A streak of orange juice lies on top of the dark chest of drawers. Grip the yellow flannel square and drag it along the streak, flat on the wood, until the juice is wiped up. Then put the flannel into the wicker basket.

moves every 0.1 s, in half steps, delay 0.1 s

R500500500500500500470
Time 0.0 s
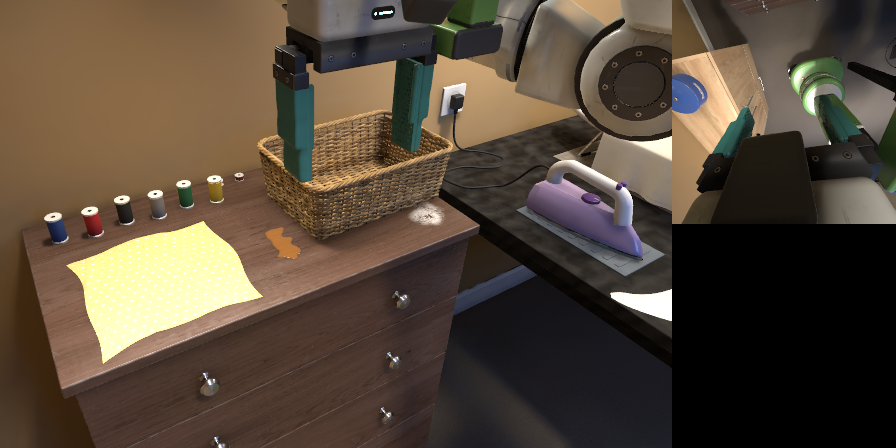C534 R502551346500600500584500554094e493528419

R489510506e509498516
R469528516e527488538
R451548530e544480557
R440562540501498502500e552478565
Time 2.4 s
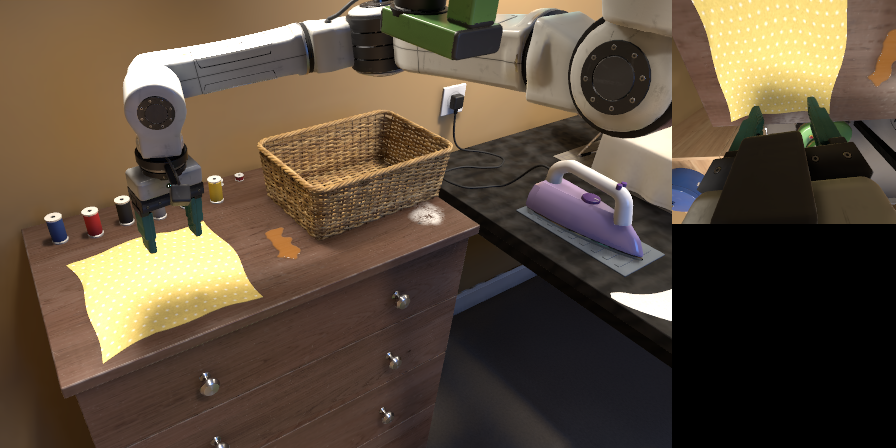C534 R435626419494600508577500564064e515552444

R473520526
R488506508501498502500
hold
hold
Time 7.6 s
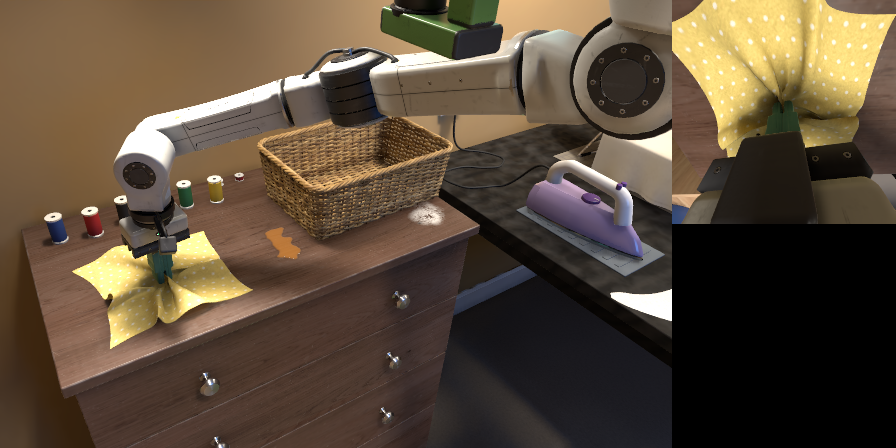C534 R425652427494599508576500564003e507567432

hold
hold
hold
hold
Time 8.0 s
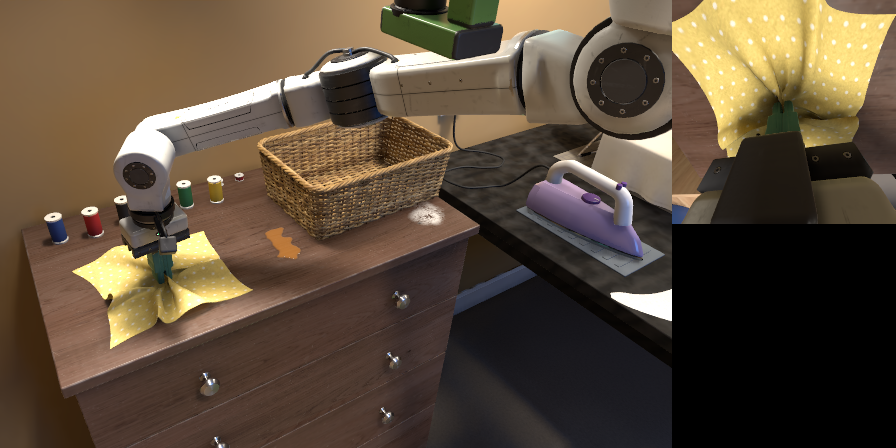C534 R425652427494599508576500564003e507567432

hold
hold
hold
hold
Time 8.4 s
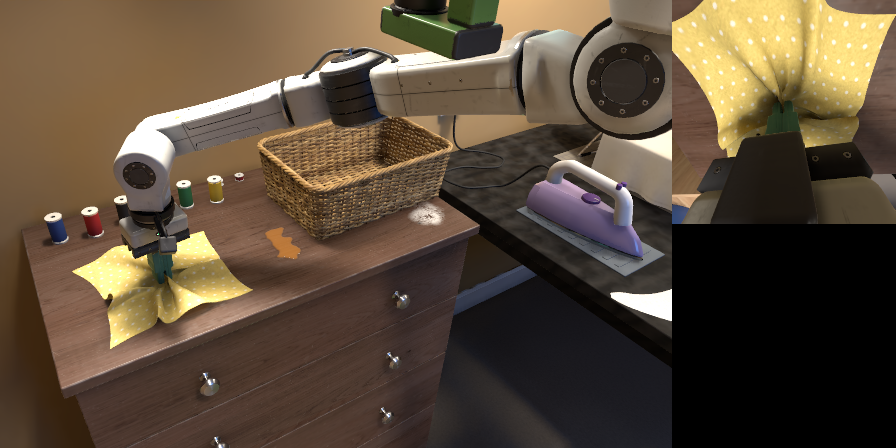C534 R425652427494599508576500564003e507567432

hold
hold
hold
hold
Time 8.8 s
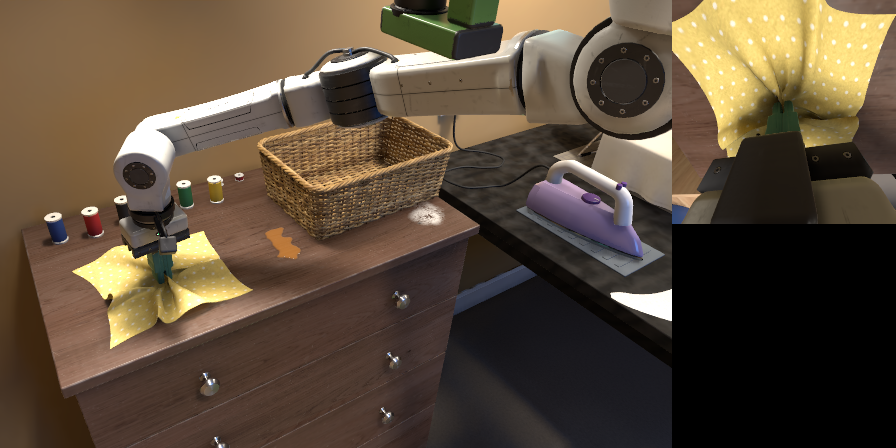C534 R425652427494599508576500564003e507567432

hold
hold
hold
hold
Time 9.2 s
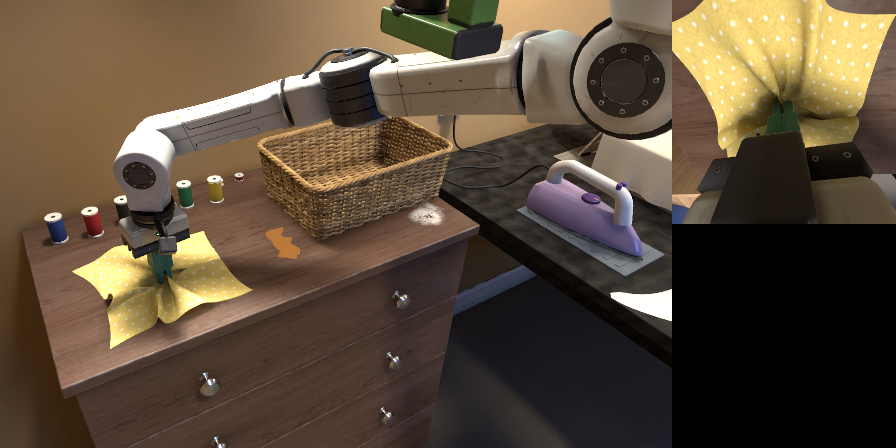C534 R425652427494599508576500564003e507567432

hold
hold
hold
hold
